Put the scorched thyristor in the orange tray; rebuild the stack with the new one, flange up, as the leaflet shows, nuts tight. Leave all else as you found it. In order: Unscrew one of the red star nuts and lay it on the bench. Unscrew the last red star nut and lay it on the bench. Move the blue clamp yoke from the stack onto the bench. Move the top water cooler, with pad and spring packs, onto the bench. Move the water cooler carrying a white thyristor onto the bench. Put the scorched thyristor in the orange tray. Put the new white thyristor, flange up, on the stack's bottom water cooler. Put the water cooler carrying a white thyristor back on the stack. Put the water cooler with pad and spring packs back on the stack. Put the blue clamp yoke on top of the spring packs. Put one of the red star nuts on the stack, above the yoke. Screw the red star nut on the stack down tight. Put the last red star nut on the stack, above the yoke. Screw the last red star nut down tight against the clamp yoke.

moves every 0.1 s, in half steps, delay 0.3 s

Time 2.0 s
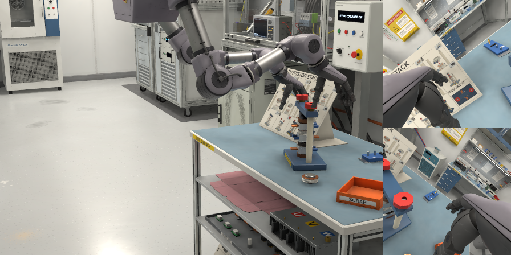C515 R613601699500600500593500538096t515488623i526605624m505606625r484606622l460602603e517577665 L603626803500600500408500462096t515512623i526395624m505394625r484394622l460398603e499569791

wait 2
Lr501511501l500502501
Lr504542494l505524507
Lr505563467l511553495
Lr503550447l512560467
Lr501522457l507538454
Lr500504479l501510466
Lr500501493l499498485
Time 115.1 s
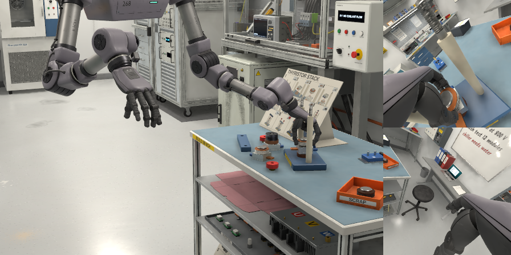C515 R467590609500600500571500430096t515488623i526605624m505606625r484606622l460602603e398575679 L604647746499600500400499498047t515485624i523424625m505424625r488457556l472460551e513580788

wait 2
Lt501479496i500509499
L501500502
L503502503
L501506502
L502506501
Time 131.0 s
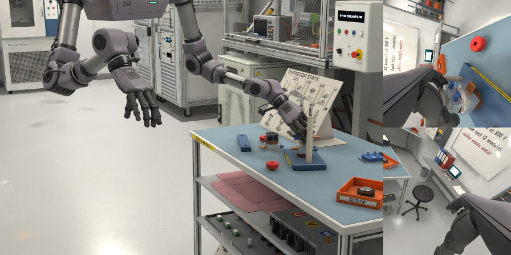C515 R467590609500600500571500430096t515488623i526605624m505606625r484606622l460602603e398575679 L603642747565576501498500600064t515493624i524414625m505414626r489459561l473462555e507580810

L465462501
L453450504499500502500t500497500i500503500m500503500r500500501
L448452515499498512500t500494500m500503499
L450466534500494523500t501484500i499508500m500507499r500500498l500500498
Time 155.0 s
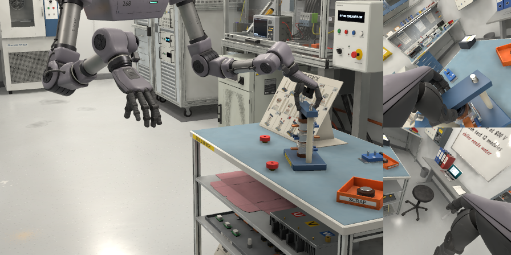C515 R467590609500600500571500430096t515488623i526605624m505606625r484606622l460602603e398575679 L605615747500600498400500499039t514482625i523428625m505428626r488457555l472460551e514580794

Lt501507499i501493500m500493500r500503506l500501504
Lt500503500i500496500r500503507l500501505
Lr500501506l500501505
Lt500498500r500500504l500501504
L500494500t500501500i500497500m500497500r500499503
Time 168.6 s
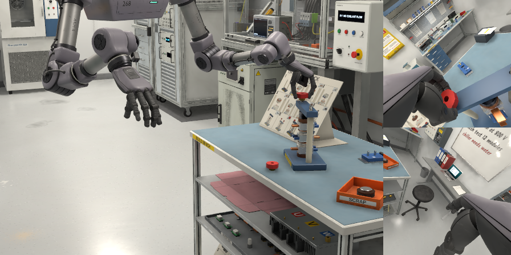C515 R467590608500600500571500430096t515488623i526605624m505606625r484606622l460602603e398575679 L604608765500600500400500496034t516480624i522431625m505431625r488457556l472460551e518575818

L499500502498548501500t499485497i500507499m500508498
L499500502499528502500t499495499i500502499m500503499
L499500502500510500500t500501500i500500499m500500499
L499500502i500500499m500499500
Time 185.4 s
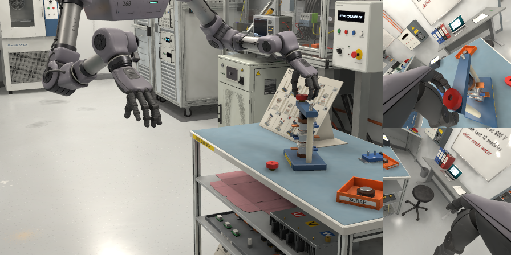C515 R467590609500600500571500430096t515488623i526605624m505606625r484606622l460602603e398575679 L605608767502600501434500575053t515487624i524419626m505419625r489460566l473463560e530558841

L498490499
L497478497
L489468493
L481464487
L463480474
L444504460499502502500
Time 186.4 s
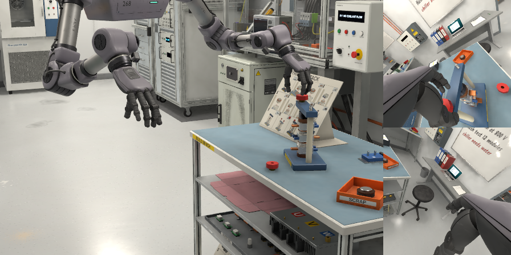C515 R467590609500600500571500430096t515488623i526605624m505606625r484606622l460602603e398575679 L593603758501600501434500576054t515488624i524419626m505418625r489460566l473463560e523564837

L435564439500502500500
L445574440499502502500
L462580447499502502500
L475590452
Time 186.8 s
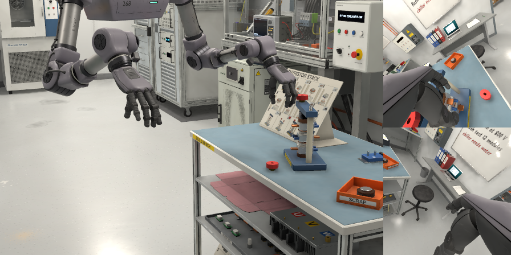C515 R467590609500600500571500430096t515488623i526605624m505606625r484606622l460602603e398575679 L577614745501600501435500576054t515488624i524419626m505418625r489460566l473463560e502580817

L485596455
L493598457
L498594462498502499500
L500584469
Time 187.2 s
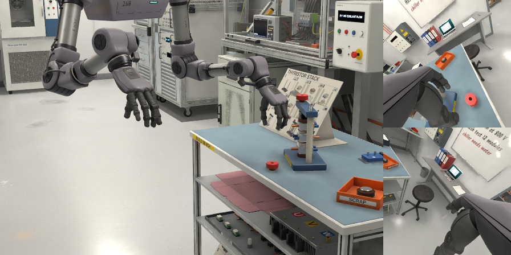C515 R467590609500600500571500430096t515488623i526605624m505606625r484606622l460602603e398575679 L571633734500600501436499577054t515488624i524419626m505418625r489460566l473463560e492583801

L500566477
L500544484
L502522492
hold
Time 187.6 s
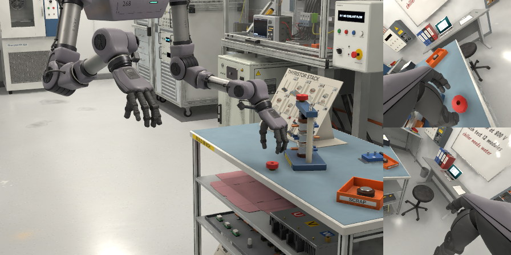C515 R467590608500600500571500430096t515488623i526605624m505606625r484606622l460602603e398575679 L571651727499600500437500578054t515488624i524419626m505418625r489460566l473463560e493584792

hold
hold
hold
hold
hold
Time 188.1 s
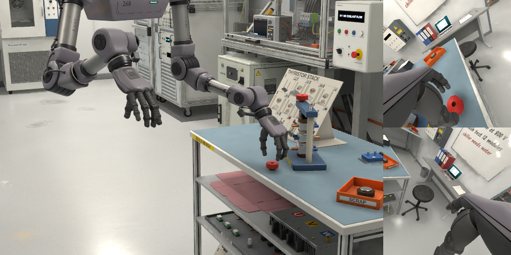C515 R467590609500600500571500430096t515488623i526605624m505606625r484606622l460602603e398575679 L571654726500600500437500577054t515488624i524419626m505418625r489460566l473463560e493583790

hold
L502500501
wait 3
L500508500
L500520500
L499532502
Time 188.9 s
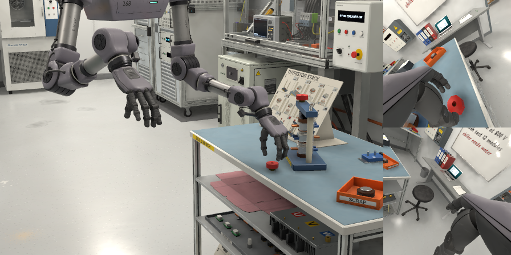C515 R467590609500600500571500430096t515488623i526605624m505606625r484606622l460602603e398575679 L571654726500600500437500577054t515488624i524419626m505418625r489460566l473463560e493583790

L499540502
L499536502
L500526500
L502512501
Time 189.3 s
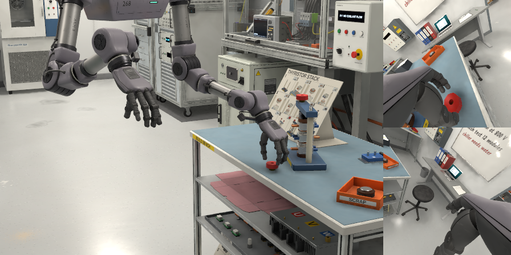C515 R467590609500600500571500430096t515488623i526605624m505606625r484606622l460602603e398575679 L571659726500600500437500577054t515488624i524419626m505418625r489460566l473463560e494583789

L500504500
hold
L500500500502500501500t500498500i500502500m500502500
Lt500495500i500505500m500505500
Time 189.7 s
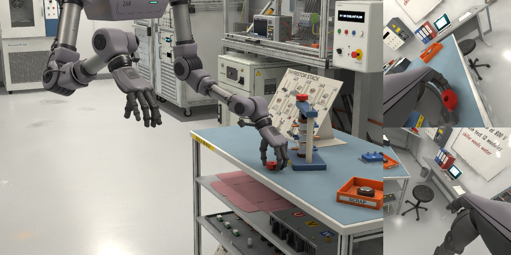C515 R467590609500600500571500430096t515488623i526605624m505606625r484606622l460602603e398575679 L571663726500600500437500577054t515488624i524419626m505418625r489460566l473463560e496583788

Lt500495500
Lt500495500i499505500m500505500
Lt500496500i499506499m500505500
Lt500496500i499506499m500505500
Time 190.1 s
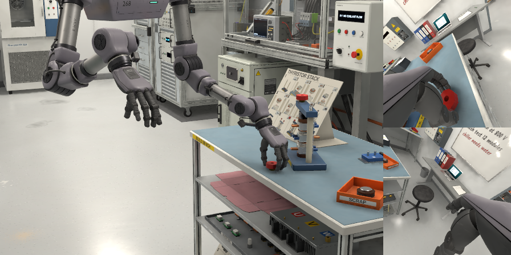C515 R467590609500600500571500430096t515488623i526605624m505606625r484606622l460602603e398575679 L571663726500600501437499577047t515484624i523422626m505422625r489460566l473463560e496583788

Lt500496500i499506500m500505500
Lt499500500i500499500m500505500
Lt500499500i500499500m500501500
Lt501491499i500503499m500502499r500500499l500500499
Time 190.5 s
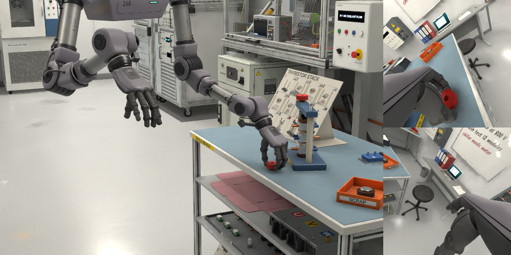C515 R467590609500600500571500430096t515488623i526605624m505606625r484606622l460602603e398575679 L571663726500600501437499577038t515481624i523428625m505428625r489460566l473463560e496583788

Lt501484497i499507499m500505498r500500497l500500497
Lt501491498i500504499m500504498
Lt501490498i500505499m500505498r500500497l500500497
Lt501489498i500506499m500506498r500500497l500500498
Lt501487498i499507499l500500498
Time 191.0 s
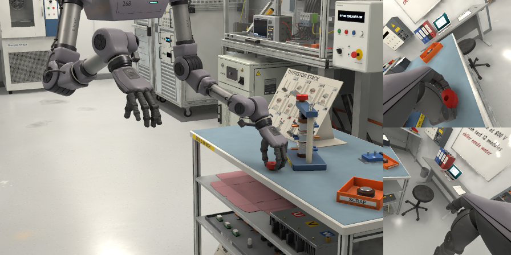C515 R467590609500600500571500430096t515488623i526605624m505606625r484606622l460602603e398575679 L571663727500600501437499577035t515479624i523428625m505429625r489460564l473463558e496583788

Li499508499m500507499r500500497l500500498
Lr500499497l500499498
L500498500t501486497m500507498l500499498
L500486500
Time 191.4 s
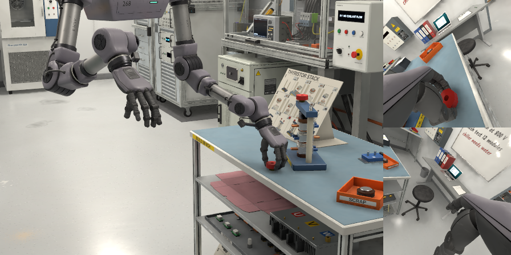C515 R467590609500600500571500430096t515488623i526605624m505606625r484606622l460602603e398575679 L571663727500600501437499577035t515479624i523429625m505429625r489460561l473463555e496583788

L500470500500498500500r500499498l500499498
L506444500500492500500
L513422499500484500500t501485497
L523406500500474500500t501483496i499509498m500508497r500499499l500499499
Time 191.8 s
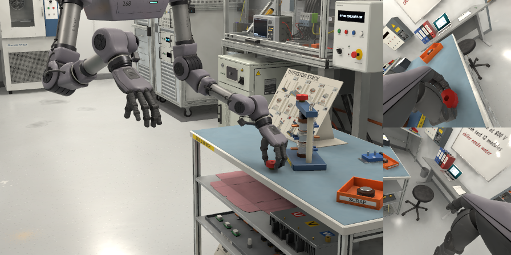C515 R467590609500600500571500430096t515488623i526605624m505606625r484606622l460602603e398575679 L571660727500600501436499577035t515479624i523429625m505430625r488459558l473461552e495583789

L529396501500466500500t501481495m500509497
L531394500500462500500t501480495i499510497
L531396500500462500500
L533396500502460501500
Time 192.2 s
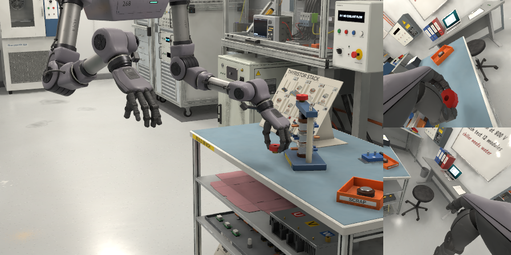C515 R467590609500600500571500430096t515488623i526605624m505606625r484606622l460602603e398575679 L575641727500600500424500565034t515479624i523429625m505430625r488458556l472460551e492583789

L535394501502458501500
L539398500500452500500
L546404500502444501500
L554418500502436501500
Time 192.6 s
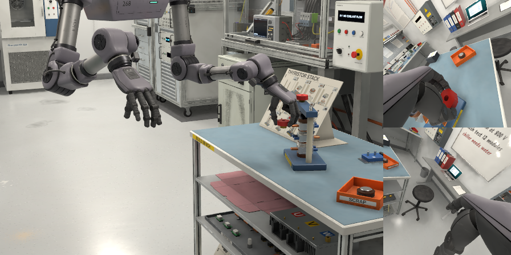C515 R467590609500600500571500430096t515488623i526605624m505606625r484606622l460602603e398575679 L582619727500600500408500539034t515478624i523429625m505430625r488457556l472460551e495583783

L560434501502428501500
L559458503502428501500
L558476501502430501500
L548492500502442501500
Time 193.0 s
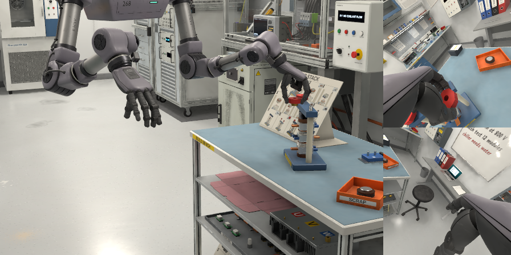C515 R467590608500600500571500430096t515488623i526605624m505606625r484606622l460602603e398575679 L593601728499600500400499494034t515478624i523429625m505430625r488457556l472460551e505579771

L535504501500456500500
L524516502501470498500
L515520500502484499500
L504516499502494501500t502484497i499508499m500508498
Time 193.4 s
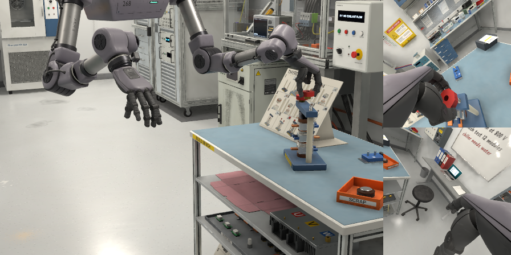C515 R467590608500600500571500430096t515488623i526605624m505606625r484606622l460602603e398575679 L602598728499600500410499456034t515478624i523429625m505430625r488457556l472460551e515573764

Lt502487497i499507499m500506498
hold
hold
hold
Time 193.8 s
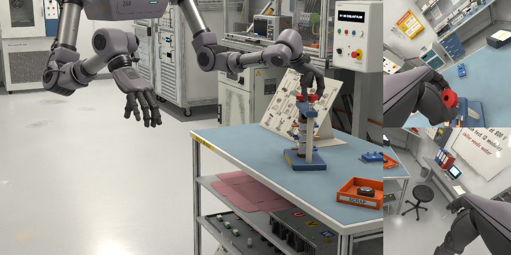C515 R467590609500600500571500430096t515488623i526605624m505606625r484606622l460602603e398575679 L604602728499600500416499446034t515479624i523429625m505429625r488457556l472460551e519571761

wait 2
L500504500
L501508502498500499500
L501510504
L499508504
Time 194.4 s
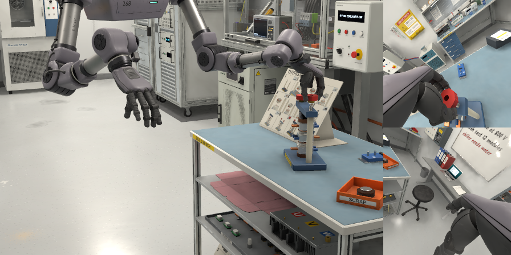C515 R467590609500600500571500430096t515488623i526605624m505606625r484606622l460602603e398575679 L604602728499600500416499446035t515479624i523429625m505430625r488457556l472460551e519571761

L499510502
L499512502
L499512502
L500500500t501484497i499508498m500507498
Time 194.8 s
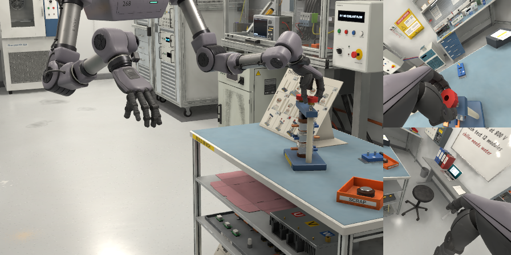C515 R467590609500600500571500430096t515488623i526605624m505606625r484606622l460602603e398575679 L604604728499600499416499446035t515479624i523429625m505430625r488457556l472460551e519572762

Lt501483497i499508498
hold
hold
hold
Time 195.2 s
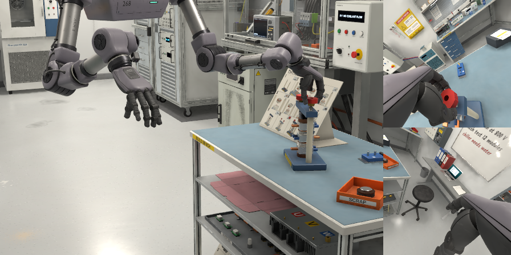C515 R467590608500600500571500430096t515488623i526605624m505606625r484606622l460602603e398575679 L604605728499600499416499446034t515479624i523429625m505430625r488457556l472460551e519572762

hold
L499496502t501486497i499507499m500506498
L499494502
L500494500
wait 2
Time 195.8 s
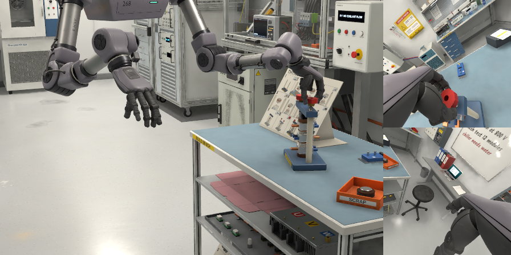C515 R467590609500600500571500430096t515488623i526605624m505606625r484606622l460602603e398575679 L604604729499600499416499446035t515479624i523429625m505430625r488457556l472460551e519572763

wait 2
L500502500
L500506500498500499500
L500508500
L499508502
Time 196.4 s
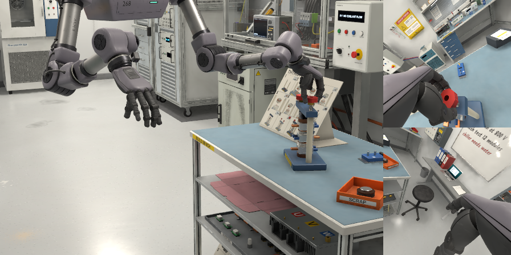C515 R467590609500600500571500430096t515488623i526605624m505606625r484606622l460602603e398575679 L604604729499600499416499446035t515479624i523429625m505429625r488457556l472460551e519572762

L500510500
L500498500t502484497i499508498m500507498
hold
hold
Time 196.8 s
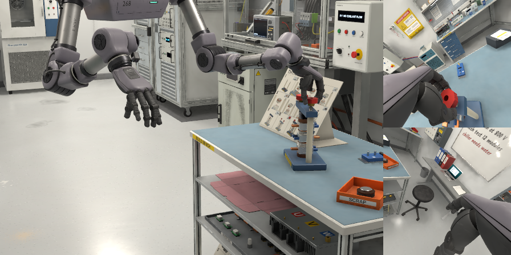C515 R467590608500600500571500430096t515488623i526605624m505606625r484606622l460602603e398575679 L605605729500600498416499446034t515479624i523429625m505430625r488457556l472460551e518572763

hold
L500500500
hold
L500498500t501487497m500506498
L500496500
L500494500
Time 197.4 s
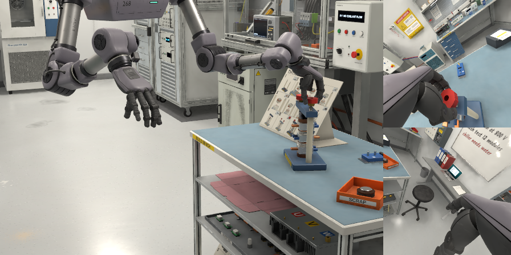C515 R467590609500600500571500430096t515488623i526605624m505606625r484606622l460602603e398575679 L604605729499600498416499446034t515479624i523429625m505430625r488457556l472460551e518572763

hold
hold
hold
hold
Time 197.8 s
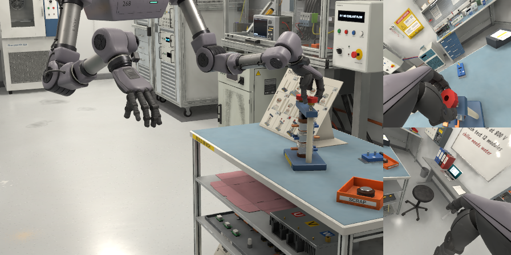C515 R467590609500600500571500430096t515488623i526605624m505606625r484606622l460602603e398575679 L604604729499600499416499446035t515479624i523429625m505430625r488457556l472460551e518572763

hold
L500502500
L502504501
L501508502
L501508502502500501500
L499510502
L500500500500500500500t502483496m500507498
hold
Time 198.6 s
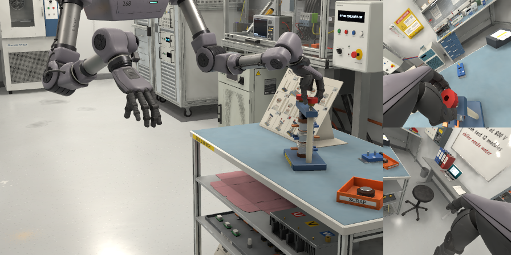C515 R467590609500600500571500430096t515488623i526605624m505606625r484606622l460602603e398575679 L605605729499600498416499446035t515479624i523429625m505430625r488457556l472460551e519572763

hold
Lt501483497i499509498
hold
hold
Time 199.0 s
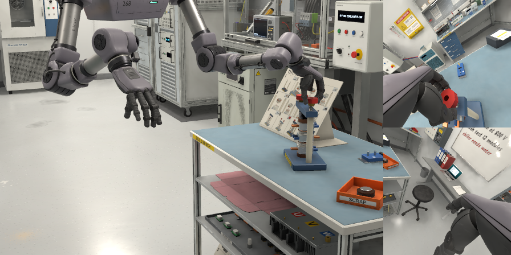C515 R467590609500600500571500430096t515488623i526605624m505606625r484606622l460602603e398575679 L605605729499600499416499446034t515479624i523429625m505430625r488457556l472460551e519572763

L500496500t501486498i500507499m500506499
L499494502
L500494500
hold
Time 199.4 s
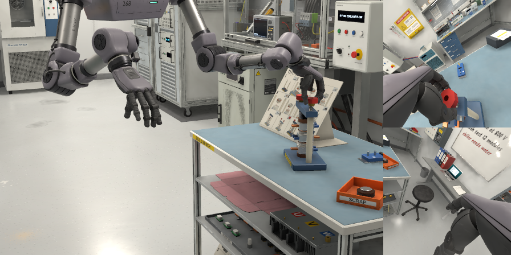C515 R467590609500600500571500430096t515488623i526605624m505606625r484606622l460602603e398575679 L605605729499600499416499446034t515479624i523429625m505430625r488457556l472460551e519572763

hold
L500500500
hold
hold
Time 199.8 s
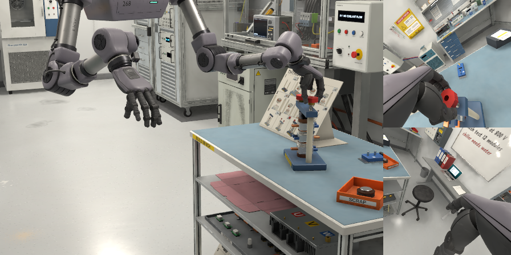C515 R467590609500600500571500430096t515488623i526605624m505606625r484606622l460602603e398575679 L605604729499600499416499446035t515479625i523429625m505429625r488457556l472460551e519572763

L500502500
L498504499502500501500
L498508501
L498508501
L500500500t502486497i499508498m500507498
Lt502484496i499509498
L500500500
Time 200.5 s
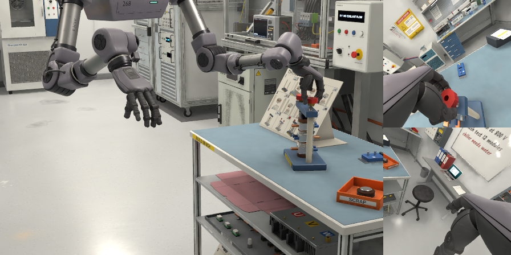C515 R467590608500600500571500430096t515488623i526605624m505606625r484606622l460602603e398575679 L604605729499600500416499446034t515479625i523429625m505429625r488457556l472460551e518572763

hold
hold
hold
L498496501t501487497i500508498
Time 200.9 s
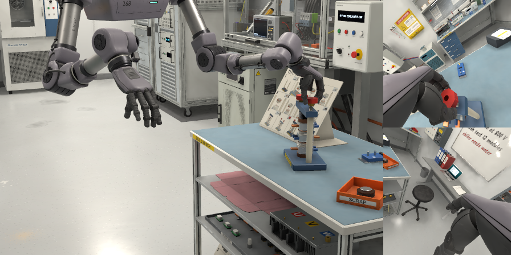C515 R467590609500600500571500430096t515488623i526605624m505606625r484606622l460602603e398575679 L604605729499600500416499446034t515479624i523429625m505430625r488457556l472460551e519572763

L498494501
L500496500
hold
hold
hold
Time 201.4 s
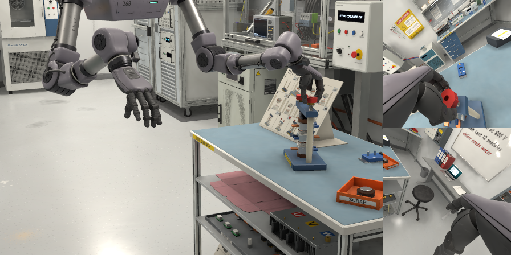C515 R467590609500600500571500430096t515488623i526605624m505606625r484606622l460602603e398575679 L604604729499600500416499446034t515479624i523429625m505430625r488457556l472460551e518572763

hold
L501500498
L501504498
L501508498
L501510498
L501510498
L498498499t501483497m500507498
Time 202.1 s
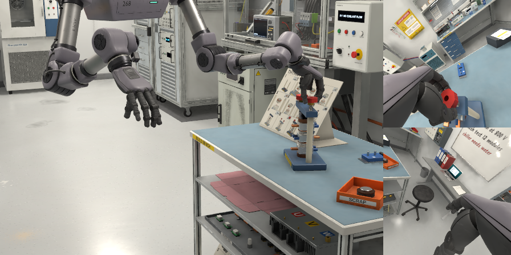C515 R467590608500600500571500430096t515488623i526605624m505606625r484606622l460602603e398575679 L604604729499600500416499446034t515479624i523429625m505430625r488457556l472460551e518572763

hold
Lt502483497
Li500508498
hold
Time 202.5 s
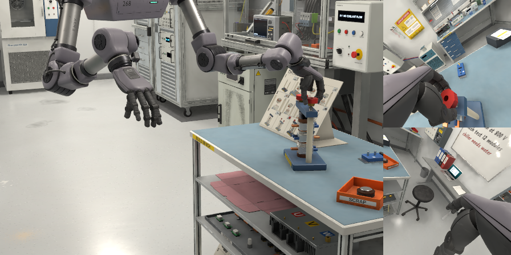C515 R467590609500600500571500430096t515488623i526605624m505606625r484606622l460602603e398575679 L605605729499600500416499446034t515479624i523430625m505430625r488457556l472460551e519572762

L500500500
Lt501486497i500507499m500506498
L500498500
L500494500
hold
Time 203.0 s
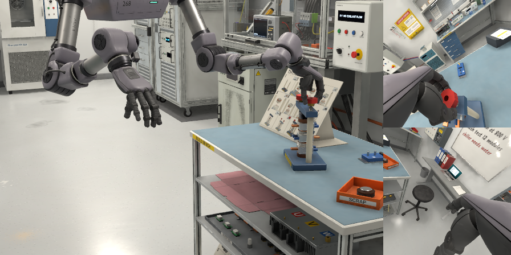C515 R467590609500600500571500430096t515488623i526605624m505606625r484606622l460602603e398575679 L604605729499600500416499446034t515479624i523429625m505430625r488457556l472460551e518572762

hold
hold
hold
hold
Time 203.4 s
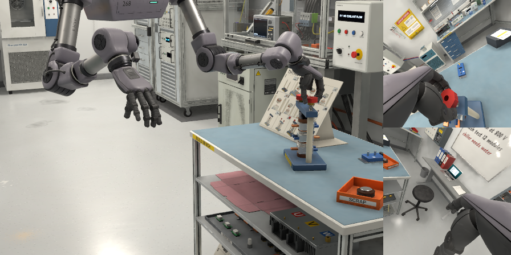C515 R467590609500600500571500430096t515488623i526605624m505606625r484606622l460602603e398575679 L604604729499600500416499446034t515479624i523429625m505430625r488457556l472460551e519572762

L500502500
L502504499
L502508499500498500500
L502508501
L500500500500500500500t502484497i500508498m500507497
Li500508498
hold
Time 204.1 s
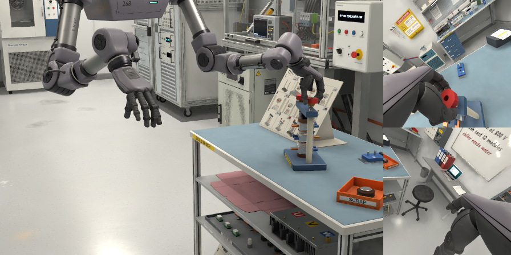C515 R467590609500600500571500430096t515488623i526605624m505606625r484606622l460602603e398575679 L605605728499600500416499446034t515479624i523429625m505430625r488457556l472460551e519571762

Lt502483496m500507498
hold
hold
L500496500t501486497m500506498
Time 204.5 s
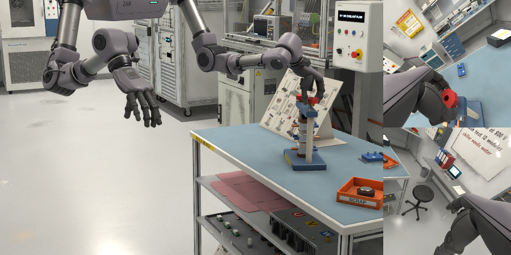C515 R467590609500600500571500430096t515488623i526605624m505606625r484606622l460602603e398575679 L605605728499600500416499446034t515479624i523429625m505430625r488457556l472460551e519571762

L500494500t501487498i500507499
hold
L500498500
hold
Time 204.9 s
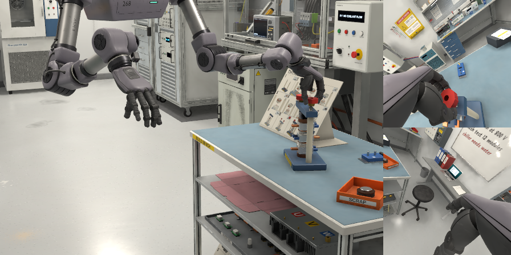C515 R467590609500600500571500430096t515488623i526605624m505606625r484606622l460602603e398575679 L605604728499600500416499446034t515479624i523429625m505430625r488457556l472460551e519571762

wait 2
L498500499
L497502497
L497504497
L498508499
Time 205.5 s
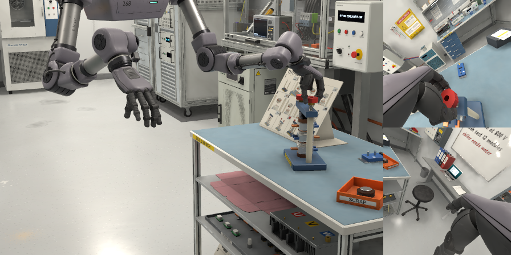C515 R467590609500600500571500430096t515488623i526605624m505606625r484606622l460602603e398575679 L605604728499600500416499446035t515479625i523429625m505430625r488457556l472460551e519571762

L500510500
L500512500
L500510500
L500508500
